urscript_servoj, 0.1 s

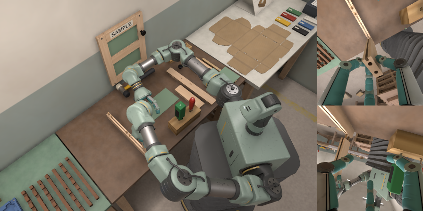R joints 98 64 -108 89 -57 104 -30, 404 -264 156, -37 80 -47, -93 -32 19, 89, tips 0 -53 147, 45 26 147, -45 26 147. L joints 118 0 -95 77 -99 111 -104, 462 -80 249, 0 0 -100, -82 -58 0, 13, tips 0 22 146, 7 -7 142, -7 -7 142. Torso joints 275. Base. Camera 435 373 1233, -5 -54 -84, -99 15 -3
servoj([1.7116, 1.1236, -1.8765, 1.5490, -0.9893, 1.8168, -0.5214]) # right
rq_move(96) # right
set_thumb([0.000, -0.053, 0.147]) # right
set_index([0.045, 0.026, 0.147]) # right
set_middle([-0.045, 0.026, 0.147]) # right
servoj([2.0536, -0.0032, -1.6611, 1.3471, -1.7201, 1.9414, -1.8223]) # left
rq_move(232) # left
set_thumb([0.000, 0.022, 0.146]) # left
set_index([0.007, -0.007, 0.142]) # left
set_middle([-0.007, -0.007, 0.142]) # left
set_torso([0.275])
set_base([0.000, 0.000, 0.0000])

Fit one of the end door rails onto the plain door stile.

servoj([1.7111, 1.1230, -1.8766, 1.5474, -0.9893, 1.8177, -0.5228]) # right
rq_move(95) # right
set_index([0.046, 0.027, 0.147]) # right
servoj([2.0289, -0.0002, -1.6634, 1.3702, -1.7303, 1.9178, -1.7931]) # left
rq_move(255) # left
set_thumb([0.000, -0.005, 0.131]) # left
set_index([0.007, 0.011, 0.136]) # left
set_middle([-0.007, 0.011, 0.136]) # left
